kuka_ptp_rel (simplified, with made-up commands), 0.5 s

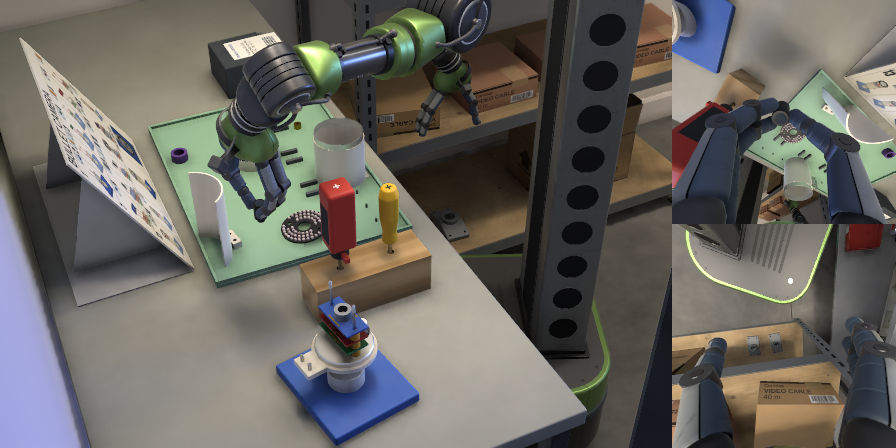R joints 20 -11 38 -22 -58 -30, 116 -245 655, 6 15 -99, 91 40 12, 126, tips 0 -75 146, 12 74 147, -12 74 147. L joints 47 16 87 38 -94 106, 466 536 1045, -3 1 -100, 84 -55 -3, 10, tips 0 13 146, 12 -15 147, -12 -14 147. Torso joints 839. Base. Camera 298 1639 1902, 4 -77 -63, -100 -1 -4

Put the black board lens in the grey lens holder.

L: PTP_REL {A1 10.38, A2 5.95, A3 -2.66, A4 -2.17, A5 2.87, A6 9.78}
L: GRIP(0.0)
